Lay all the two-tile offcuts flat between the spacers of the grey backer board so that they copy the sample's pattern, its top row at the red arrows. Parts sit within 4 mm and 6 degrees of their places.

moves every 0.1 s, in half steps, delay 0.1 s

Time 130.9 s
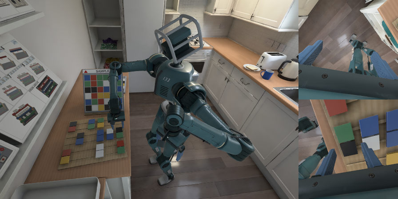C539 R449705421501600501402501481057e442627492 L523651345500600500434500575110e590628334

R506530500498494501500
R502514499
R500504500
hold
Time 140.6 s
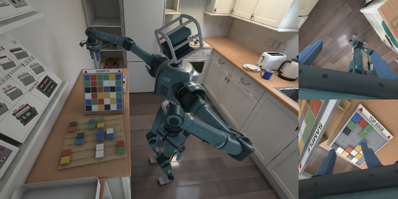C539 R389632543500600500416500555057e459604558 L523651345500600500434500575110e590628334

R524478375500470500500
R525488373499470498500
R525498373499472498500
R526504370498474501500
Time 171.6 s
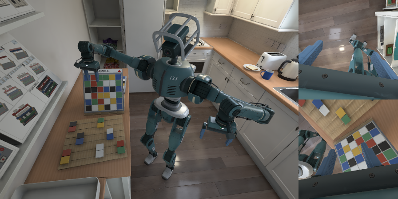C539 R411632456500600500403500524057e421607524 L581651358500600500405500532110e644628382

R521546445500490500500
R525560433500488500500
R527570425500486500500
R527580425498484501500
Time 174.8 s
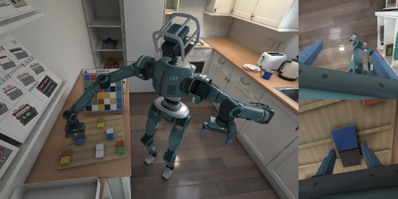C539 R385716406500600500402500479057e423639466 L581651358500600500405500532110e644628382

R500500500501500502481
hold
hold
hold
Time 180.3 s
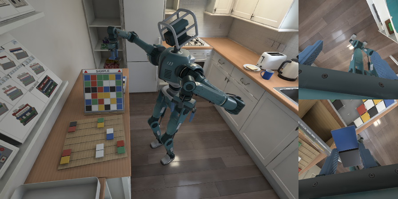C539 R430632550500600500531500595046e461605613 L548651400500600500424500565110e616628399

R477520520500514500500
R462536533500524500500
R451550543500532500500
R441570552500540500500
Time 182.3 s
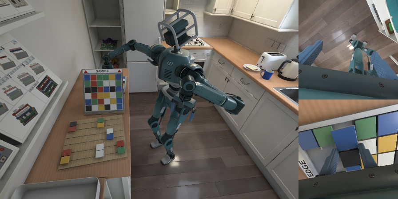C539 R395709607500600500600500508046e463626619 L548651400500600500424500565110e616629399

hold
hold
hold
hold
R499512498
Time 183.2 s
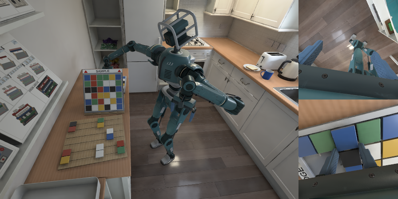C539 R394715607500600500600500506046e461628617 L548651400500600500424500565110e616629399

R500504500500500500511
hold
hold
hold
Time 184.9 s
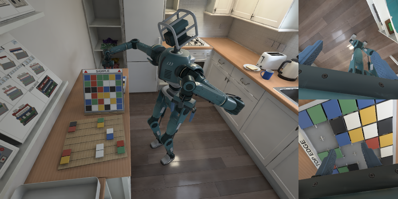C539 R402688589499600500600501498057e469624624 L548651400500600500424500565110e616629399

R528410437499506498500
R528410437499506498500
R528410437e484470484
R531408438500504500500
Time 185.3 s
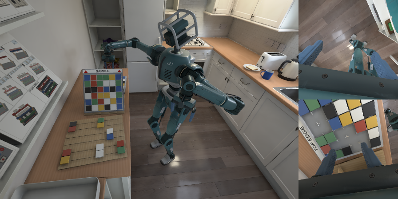C539 R409668576500600500600500493057e467621623 L548651400500600500424500565110e616629399

R532408442
R535410445
R536408447
R531420452
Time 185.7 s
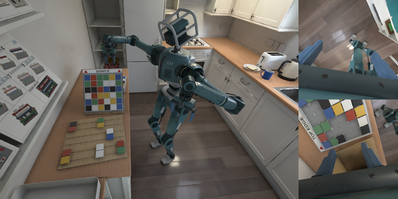C539 R416648564499600500600501491057e463614618 L548651400500600500424500565110e616628399

R527434460
R519456473
R512472484
Re501488496
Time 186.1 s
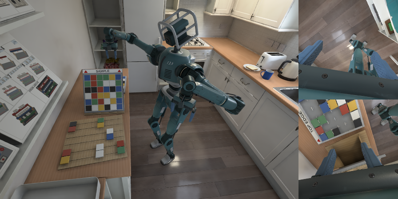C539 R422634555499600501600501491057e460608613 L548651400500600500424500565110e616628399

R502496499
R500500500
hold
hold
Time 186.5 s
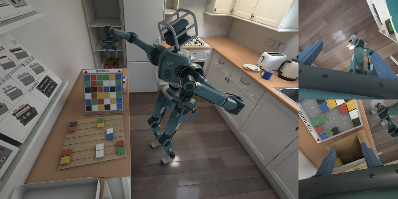C539 R423632554500600500600500491057e460606612 L548651400500600500424500565110e616628399

hold
B502501503
B507506511
B515512523
B524518535
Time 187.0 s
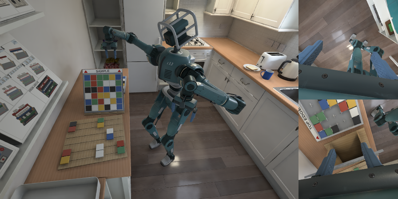C539 R421632550500600500600500493057e458607610 L550651399500600499423500563110e617628398

R500500494500500500500 B531523545
B536528555
B540533563
R501498497 B544536568
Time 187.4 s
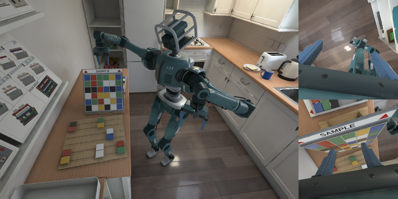C539 R412632513500600500600500508057e442607582 L561651382500600500414500551110e626628393

B546538571
B547539574
B546539574
R502498499500500500500 B545538571
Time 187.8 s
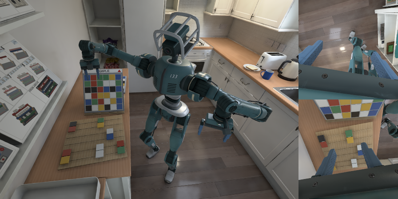C539 R409632457500600500596500529057e423607532 L583651361500600500405500532110e644628386

B542535566
R501500502 B538531560
B533526551
B527521541
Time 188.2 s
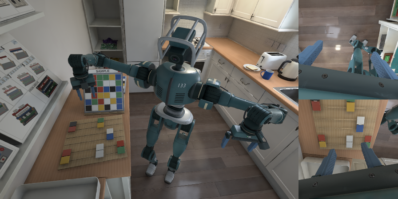C539 R417632408500600500588500547057e416606482 L606651347500600500401500513110e662628384

B520515531
B512509519
hold
hold
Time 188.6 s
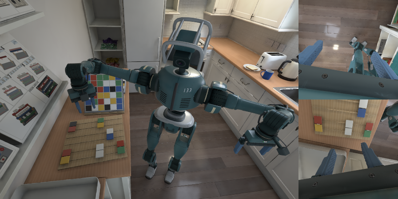C539 R423632388500600500584500554057e417606457 L616651343500600500400500505110e670628384

hold
hold
hold
R510514499500498500500
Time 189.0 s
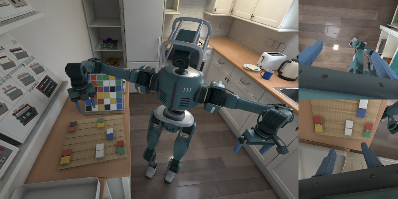C539 R423632389500600500584500554057e417607458 L616651344500600500400500505110e670628384

R518530498500496500500
R530552497500494500500
R542570493500492500500
R552590492500490500500
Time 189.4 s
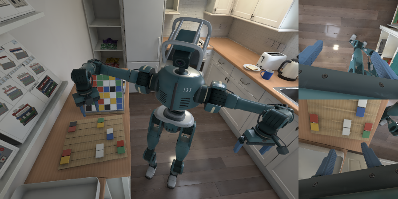C539 R428640388500600500582500557057e416609458 L616651343500600500400500505110e670628384

R555606489500490500500
R548616487499492498500
R535618485e497518484
R507620481500504500500
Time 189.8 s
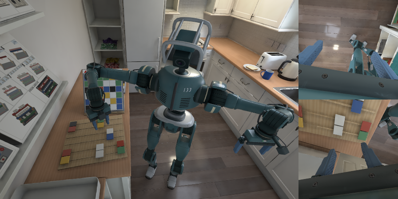C539 R438664386500600500579500562057e415614457 L616651343500600500400500505110e670628384

R476618478500510500500
R445608478500514500500
R418592478498516501500
R399574479498516501500
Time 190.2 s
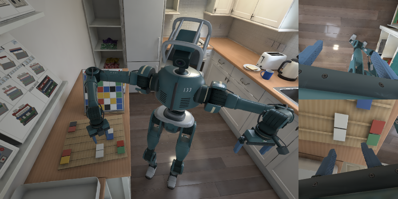C539 R431688381500600501583500555057e414619453 L616651343500600500400500505110e670628384

R387560481500514500500
R379550481500512500500e502510472
R377544482498510501500
R375540483499512503500
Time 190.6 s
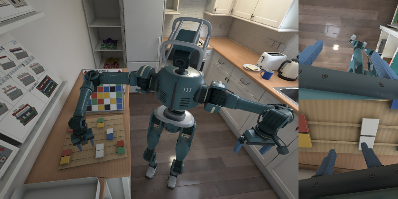C539 R407700376501600501588499547057e415623448 L616651343500600500400500505110e670628384

R379538483501512502500
R388532485500514500500
R404524488498518501500
R428516491499522503500
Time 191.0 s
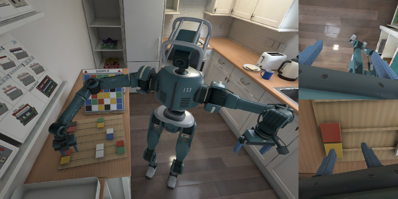C539 R383708373501600501592499538057e417628436 L616651343500600500400500505110e670628384

R452512494499524503500
R478508496499520503500
R494506500501514502500
R500502500500508500500
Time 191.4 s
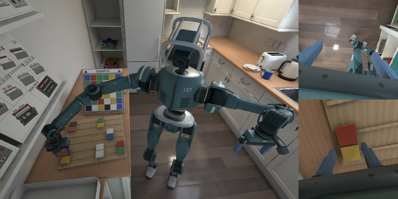C539 R375711372500600500597500524057e420633428 L616651343500600500400500505110e670628384

hold
hold
R498500501
hold
R500508500
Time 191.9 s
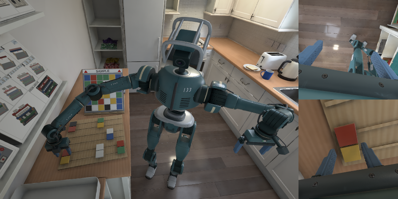C539 R375711372500600500598500521057e420634427 L616651343500600500400500505110e670628384

R502522499501498502500
R502528499501496502500
R503522501
R502510499
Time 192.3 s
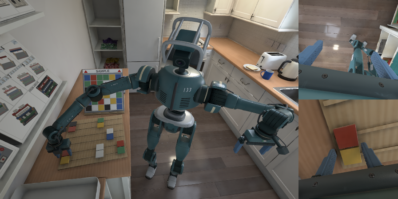C539 R375715372499600500597501523057e420636427 L616651343500600500400500505110e670628384

hold
R500500500
R500500500500500500481
hold
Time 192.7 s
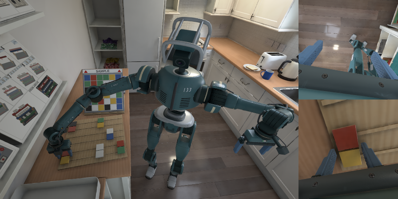C539 R375716372499600500597501523057e421636426 L616651343500600500400500505110e670628384

R500500500
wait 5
R499502503
hold
hold
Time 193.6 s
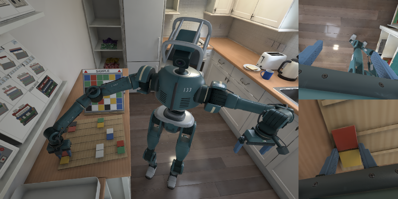C539 R375716372499600500597501523046e421636426 L616651343500600500400500505110e670628384

hold
R500488500
R503476501
R517472501500492500500
R535476504500482500500
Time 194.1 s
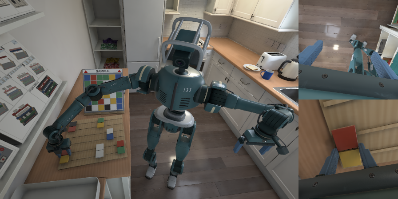C539 R376713372499600500597501524046e420635428 L616651343500600500400500505110e670628384

R558478503499474498500
R577476505499472498500
R591470509500474500500
R598460513500476500500e491466551 Le499500498
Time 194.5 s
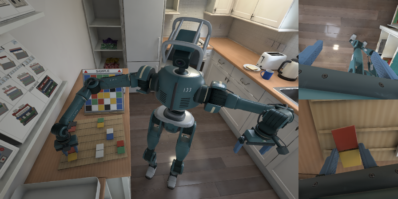C539 R389708374499600500591501541046e416629438 L616651343500600500400500505110e670628384

R601450514499480498500
R597442516501482497500
R589434516501482497500
R581424517501482497500
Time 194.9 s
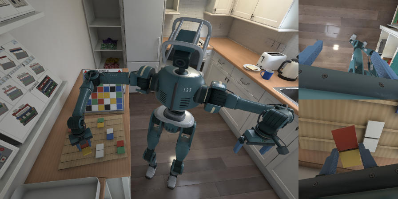C539 R411697377499600500584501555046e415623448 L616651343500600500400500505110e670628384

R564412518502480499500
R548400519502478499500
R529392520499478498500
R515390520499480498500e503476524
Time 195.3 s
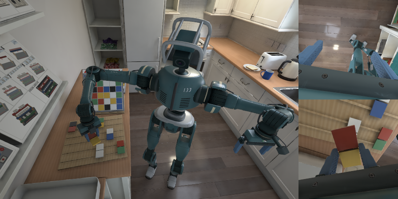C539 R423678382499600500574501567046e415619455 L616651343500600500400500505110e670628384

R502390520502482499500e504470513
R493388519502484499500
R485388519502488499500
R481390521502490499500
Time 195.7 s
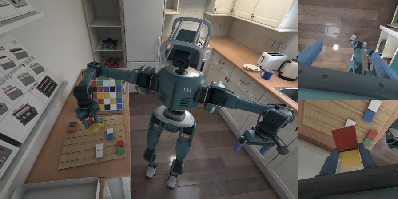C539 R423654386500600500565500576046e415613459 L616651343500600500400500505110e670628384

R483402518502492499500
R485420513500494500500
R488446508500496500500
R494466506500496500500
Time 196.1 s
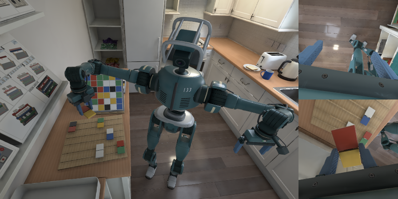C539 R420635390500600500561500579046e416609459 L616651343500600500400500505110e670628384

R497484503
hold
hold
hold
B499499497
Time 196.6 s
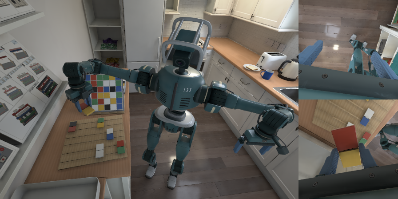C539 R419632390500600500560500580046e416608459 L616651343500600500400500505110e670628384

B497499489
B494498478
B491498467
B488497457
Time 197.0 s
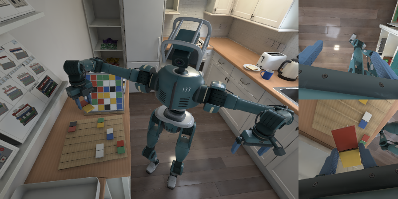C539 R417632398500600500563500577046e417608464 L611651342500600500400500509110e668628381

B486496447
B484495439
B482495432
B480495427
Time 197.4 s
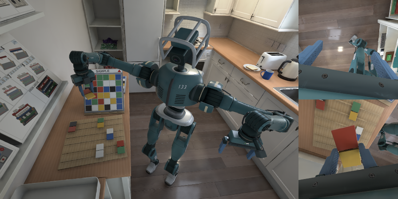C539 R412632427500600500575500566046e422608490 L595651340500600500403500526110e658628370

B480495424
B479495422
B479495421
B480494422
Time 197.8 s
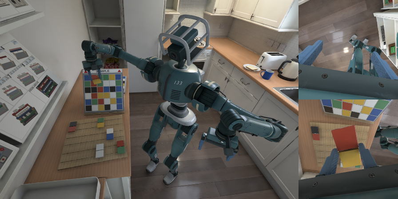C539 R414632468500600500588500547046e438608527 L571651341500600500412500547110e640628356

B481495426
B482495431
B483496438
B485496445
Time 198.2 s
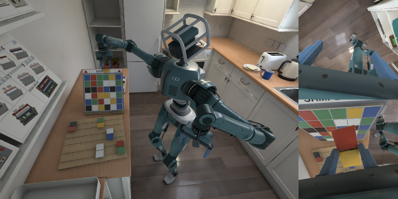C539 R424632505500600500596500527046e460608558 L550651348500600500424500565110e620628347

B488496455
B491497465
B494498476
B497499486
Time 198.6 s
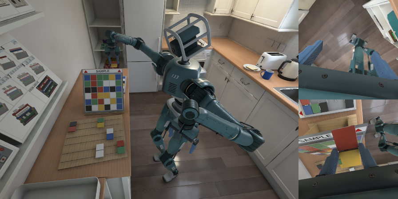C539 R433632526500600500599500514046e478608575 L538651354500600500433500574110e606628343

hold
hold
hold
hold
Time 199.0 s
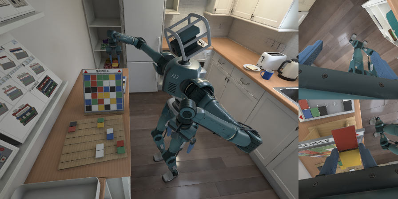C539 R434632528500600500599500513046e481608578 L537651354500600500434500575110e604628343

hold
R493498513500492500500
R486496528500484500500
R475494548500474500500
R466494565500462500500
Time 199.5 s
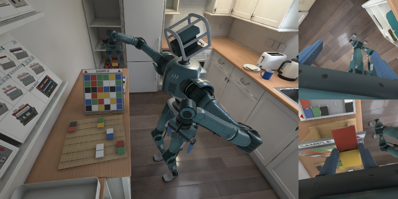C539 R433632531500600500598500518046e482608578 L537651354500600500434500575110e604628343

R457500583500450500500
R451514591500444500500
R450538589500440500500
R454562581502442499500
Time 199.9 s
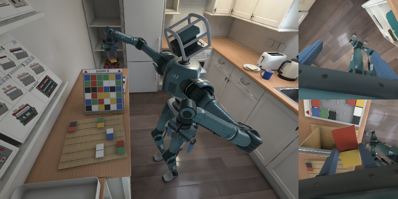C539 R424632547500600500586500551046e483610580 L537651354500600500434500575110e604628343

R461586569502446499500
R464602558501448502500
R469614548501452502500e509520510
R473620540500454500500
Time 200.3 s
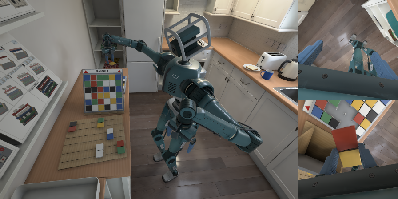C539 R414652564500600500555500584046e484616582 L537651354500600500434500575110e604628343

R475622533500458500500
R475626529500460500500
R477626526499460503500
R478626524499462503500
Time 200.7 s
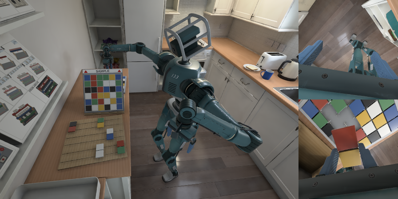C539 R409675570501600500530499595046e482620581 L537651354500600500434500575110e604628343

R481616521500466500500
R483602518500470500500
R487582512499476503500
R490564509499482503500
